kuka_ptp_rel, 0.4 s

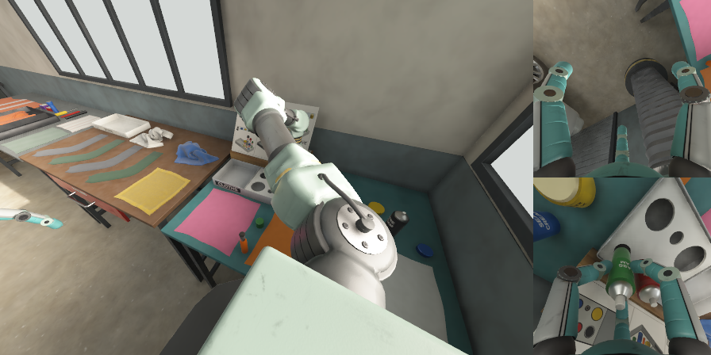R joints 105 37 120 75 47 67 41, 295 -700 126, 0 0 -100, 95 32 0, 28, tips 0 -24 146, 19 10 146, -19 11 145. L joints 106 14 -92 75 -115 118 -68, 550 46 347, 0 0 -100, 0 -100 0, 142, tips 0 82 147, 71 -41 147, -71 -41 147. Torso joints 442. Base. Head -60 42. Camera 69 -76 665, 37 -64 -67, -87 -50 0

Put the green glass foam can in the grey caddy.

R: PTP_REL {A1 -1.38, A2 0.31, A3 1.14, A4 -0.38, A5 1.07, A6 -0.77, A7 0.02}
R: GRIP(13.5)
